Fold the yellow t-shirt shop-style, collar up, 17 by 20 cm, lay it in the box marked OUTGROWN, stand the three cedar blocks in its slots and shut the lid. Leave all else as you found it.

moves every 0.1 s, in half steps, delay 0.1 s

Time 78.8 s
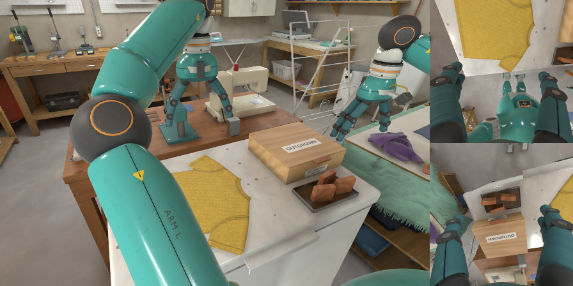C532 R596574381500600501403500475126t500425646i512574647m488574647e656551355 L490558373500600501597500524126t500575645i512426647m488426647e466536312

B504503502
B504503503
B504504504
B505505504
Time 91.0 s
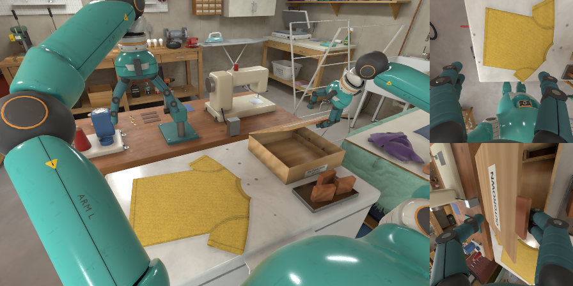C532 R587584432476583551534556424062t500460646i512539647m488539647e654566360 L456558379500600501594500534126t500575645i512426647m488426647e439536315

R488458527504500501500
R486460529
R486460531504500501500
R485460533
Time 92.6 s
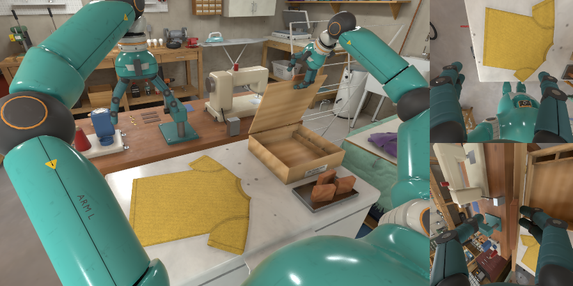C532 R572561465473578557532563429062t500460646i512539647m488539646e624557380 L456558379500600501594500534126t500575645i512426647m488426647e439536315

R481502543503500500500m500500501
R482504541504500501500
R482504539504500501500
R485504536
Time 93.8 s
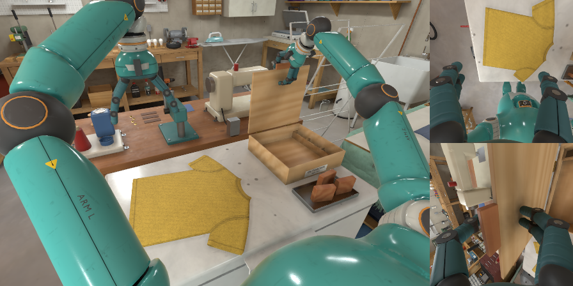C532 R564563484472575560531566432062t500460646i512539646m488539647e602556387 L456558379500600501594500534126t500575645i512426647m488426647e439536315

hold
hold
R500502503503500500500
R497502506
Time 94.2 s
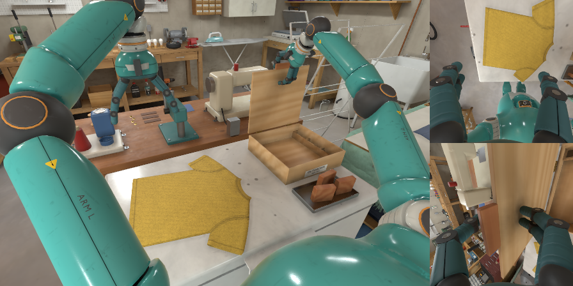C532 R564563484472575561531567432062t500460646i512539646m488539647e601556387 L456558379500600501594500534126t500575645i512426647m488426647e439536315

R496504510501500501500
R493506513503500503500
R493508516506500503500
R493508516506500503500
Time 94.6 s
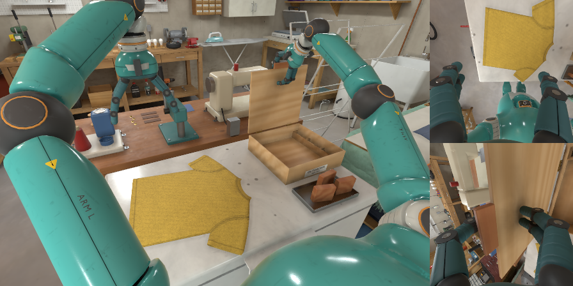C532 R563564486472573562530568433062t500460646i512539646m488539647e600557388 L456558379500600501594500534126t500575645i512426647m488426647e439536315

R495506514504500501500
R493506513504500501500
R493506510504500501500
R496504507
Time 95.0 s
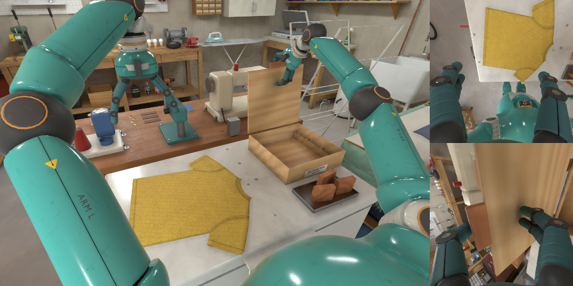C532 R561565489471570565529571436062t500460646i512539646m488539647e599558388 L456558379500600501594500534126t500575645i512426647m488426647e439536315

hold
hold
hold
R500496500501500501500
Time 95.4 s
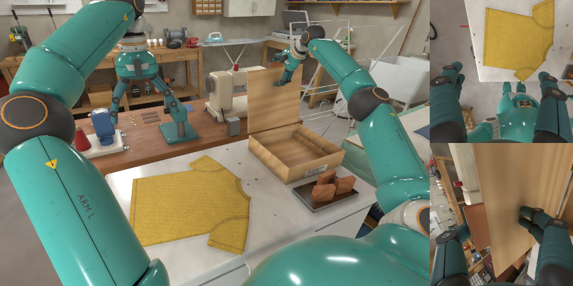C532 R561566490470570565529572437062t500460646i512539646m488539647e599559389 L456558379500600501594500534126t500575645i512426647m488426647e439536315

R500490500504500501500
R501482499506500503500
R501474499507500504500
R503470497510500504500
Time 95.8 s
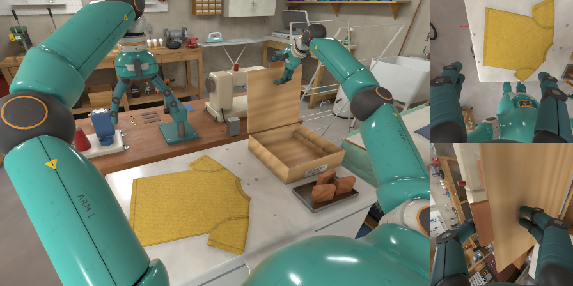C532 R561563490469567568528574439062t500460646i512539646m488539647e601559388 L456558379500600501594500534126t500575645i512426647m488426647e439536315

R503470494510500504500
R507472490510500504500
R508474486507500504500
R510480479
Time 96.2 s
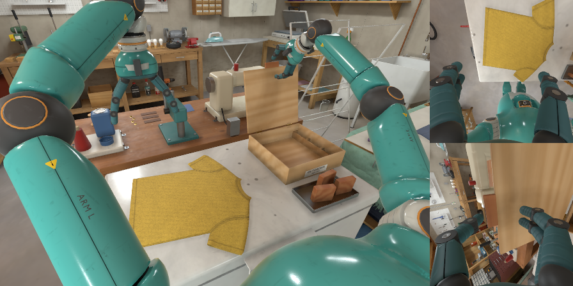C532 R562556488467561572525579444062t500460646i512539646m488539647e606558387 L456558379500600501594500534126t500575645i512426647m488426647e439536315

R509484476
R512488473
R512492473
R510496479
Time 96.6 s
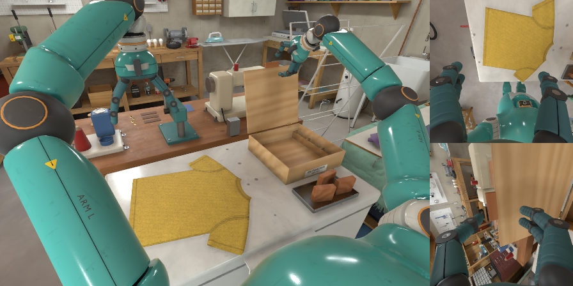C532 R564553483467560573525580445062t500460646i512539646m488539647e613557385 L456558379500600501594500534126t500575645i512426647m488426647e439536315

R507498487500500500500
R503500494
hold
hold
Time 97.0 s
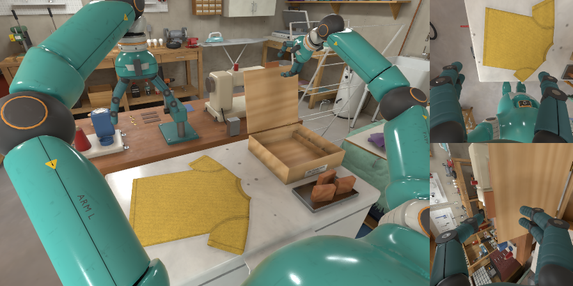C532 R565553480467560573525580445062t500460646i512539646m488539647e617557384 L456558379500600501594500534126t500575645i512426647m488426647e439536315

hold
B500502501
B499508504
B499516509
B498524513
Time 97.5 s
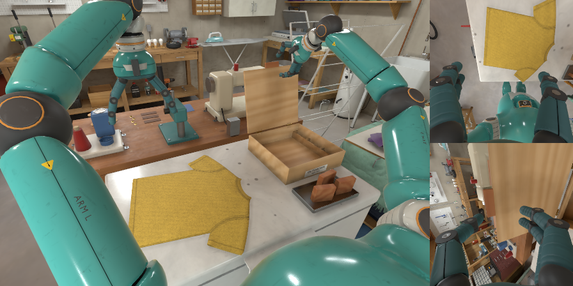C532 R563553480466560572525580445062t500460646i512539646m488539647e616557384 L454558377499600500594501534126t500575645i512426647m488426647e438536314

B498528515
B497529516
B498527515
B498522512
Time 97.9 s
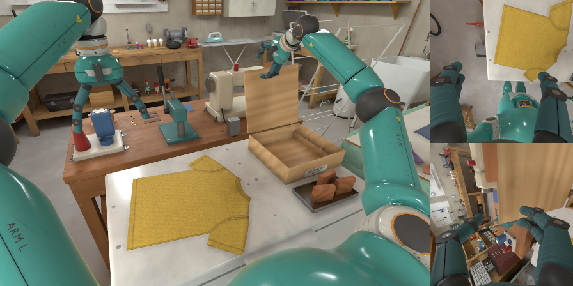C532 R541553475463560571528580446062t500460646i512539646m488539647e600557382 L437558368500600501592500539126t500575645i512426647m488426647e426536305

B499514507
B499506503
hold
hold
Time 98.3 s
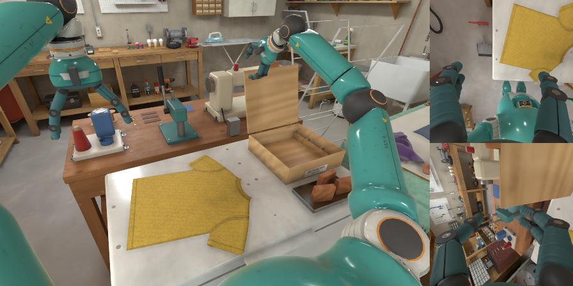C532 R532553473462560570529580447062t500460646i512539646m488539647e591557380 L430558363500600501591500541126t500575645i512426647m488426647e418536299

hold
hold
hold
hold
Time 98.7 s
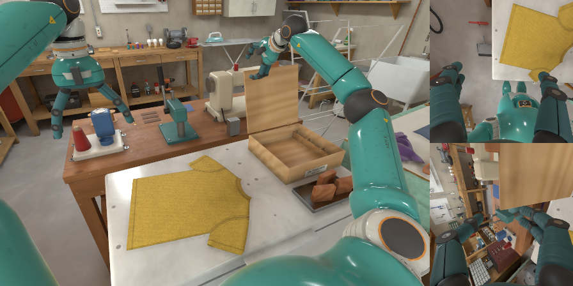C532 R533553473462560570529580447062t500460646i512539646m488539647e592557380 L431558363500600501591500540126t500575645i512426647m488426647e419536299

hold
R499500496t500508500i500492500m500492500 Lt500492500i500509500m500509500
R497502489499500499500t500512500i500488500m500488500 L500502500500498500500t500488500i500512500m500512500
R495504479496502499500t500512500i500488500m500488500 L501504499500494500500t500489500i500511500m500511500
R494506472496502499500t500503499i500498500m500498499 L504508499500492500500t500491500i500511500m500511500
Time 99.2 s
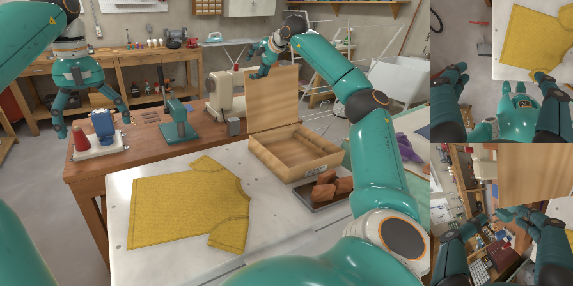C532 R533553471462561570529579446046t500468646i512531646m488531647e592557380 L431558363500600500591500542112t500566646i512436647m488436647e419536299

R491508461494502497500t500510497i500493499m500492498 L504510499500490500500t500493500i500511500m500511500
R488512449491502497500t500502500i500499500m500498500 L504512499500488500500t500494500i500511500m500511500
R485514438490504496500t500509498i500493499m500492499 L506516497500484500500t500494500i500511500m500511500
R482518430489504497500t500499502i500498501m500499501 L507520496500482500500t500494500i500511500m500511500
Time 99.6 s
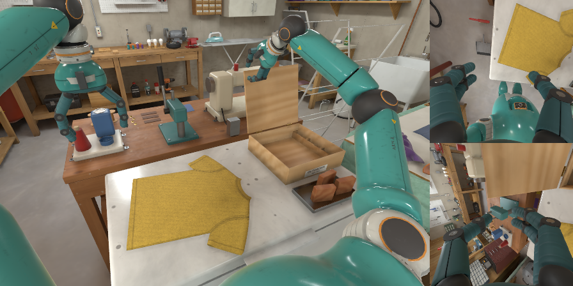C532 R531555462465565567529576442033t500475645i512526646m488525646e596557379 L432561363499600500587500549090t500557646i512449647m488449647e418536298

R480522423487504496500t500504499i500496499m500496499 L507522496500480500500t500493500i500511500m500511500
R479524416486504495500t500497501i500500501m500501500 L507526496500478500500t500492500i500511500m500511500
R479528413484504493500m500501500 L508530494500476500500t500491500i500512500m500512500
R477532414483506495500m500502501 L508532494499476499500t500491500i500512500m500512500
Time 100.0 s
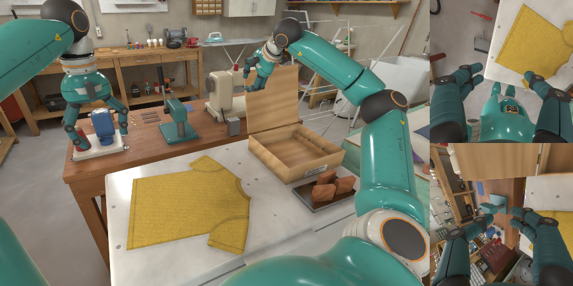C532 R526560444470572562530569434029t500477645i512523646m488522646e600557377 L434566362499600501578500562069t500548646i512462647m488462647e415537296

R479534416484506496500 L508532494499476499500t500491500i500512500m500512500
R479536418486504495500e499490496 L508534494500476500500t500490500i500512500m500512500
R480536420484504493500e496488496 L508536494500476500500t500489499i500506499m500506499
R480538420484504493500 L507538493500478500500t500488499i500505499m500505499
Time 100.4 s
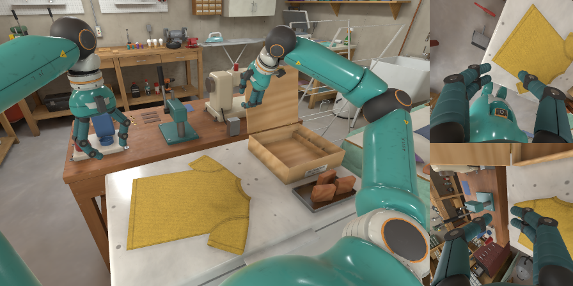C532 R522568426475580555529560426032t500475645i512524647m488524647e601555376 L436573361499600500566500575043t500537646i512476647m488476647e413538294

R479542421484504496500 L505540491500478500500t500487500
R479542424484506496500 L507540493500476500500t500498500i500503500m500503500e481518493
R480544425484506493500 L508540491501476499500t500492497i500509498m500509498
R480546425484504493500 L508542491500476500500t500498499i500500501m500500501
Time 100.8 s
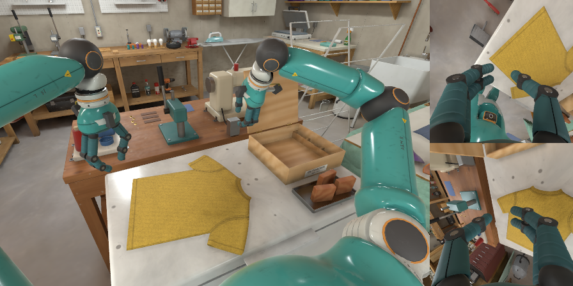C532 R518577408480586547528551419032t500475645i512524647m488524647e599554376 L437582359499600500551500586029t500526646i512480646m488480646e409541292

R482546427484504496500 L505542491500476500500t500491498i500503499m500503499
R483546428484506496500 L505544491499476499500t500500502i500496501m500496501
R482548430484506493500e475494506 L507546490499478499500t500500502e482524499
R480550431484504493500e472494506 L507546490500478500500
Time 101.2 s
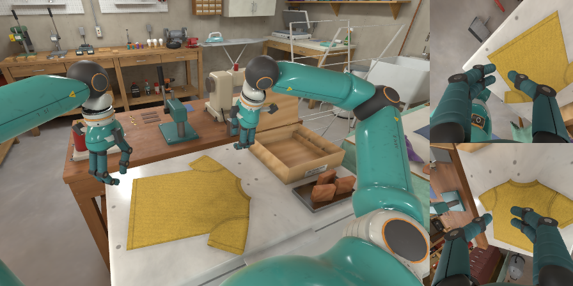C532 R514588392486591538527540413032t500475645i512524647m488524647e595554377 L438592357500600500535500594021t500520645i512482646m488482646e407543291

R482550432486504495500e470498508 L507546490500476500500
R483552434486504495500e469502509 L507546490500476500500
R483554434483504495500 L505548489500476500500
R482554435483506495500 L504548490500476500500
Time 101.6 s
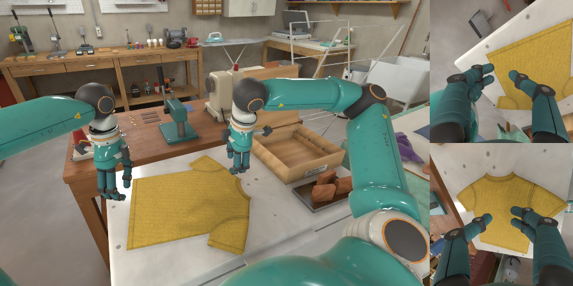C532 R511599377491595528526530408032t500475645i512524647m488524647e589553379 L440602355500600500518500598024t500521646i512480647m488480647e404547290

R483554437486506495500 L504550490500476500500
R485554438486504495500 L505554489500478500500
R486558439484502496500 L507556487500478500500
R485562444483500497500 L505558486500478500500
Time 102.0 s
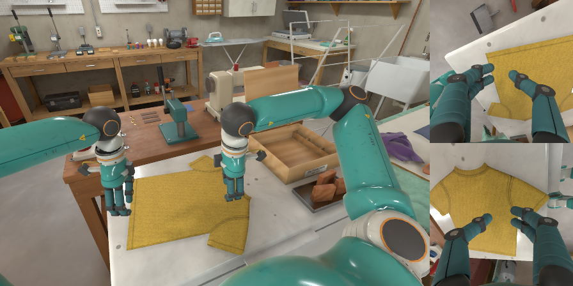C532 R508611363496598518523518404032t500475645i512524647m488524647e580555381 L441613353499600500501500600024t500521646i512480647m488480647e402550290

R486562451483498497500 L504556487500478500500
R489558456486500497500e469520509 L503552489499480499500
R491552463489500497500 L504546490500484500500
R492544470490500499500 L504540490500486500500e499502501
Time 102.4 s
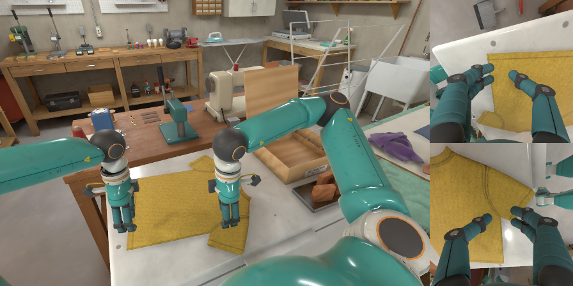C532 R505624352498600507523507403032t500475645i512524647m488524647e572560384 L442625350500600499485501599024t500521646i512480647m488480647e400553290

R494536477490500499500 L503532491500488500500
R495528482493500499500 L501524496500492500500
R497520486496500499500 L500516497500496500500
R498512493 L500510497500496500500
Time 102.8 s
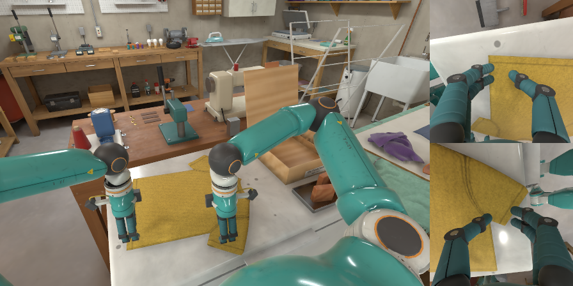C532 R504631347500600501523501403032t500475645i512524647m488524647e568564386 L442631349500600500477500597024t500521646i512480647m488480647e399554291

hold
hold
hold
R500502500 L500502500
R500506500 L500506500
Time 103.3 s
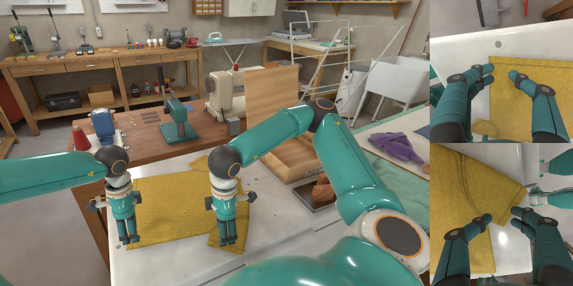C532 R504632347500600500523500403032t500475645i512524647m488524647e567565386 L442632348500600500476500597024t500521646i512480647m488480647e399555291

R503512500 L501510499
R503516500 L503514500
R504518501 L503516500
R504520501 L501516499
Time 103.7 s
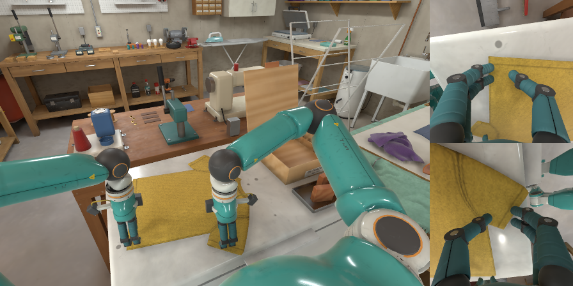C532 R504635347500600500523500403032t500475645i512524647m488524647e567566386 L443635348500600500476500597024t500521646i512480647m488480647e399555292

R504520501 L501516499
R503518500 L501516499
R503512500 L500512500
R503508500 L500506500
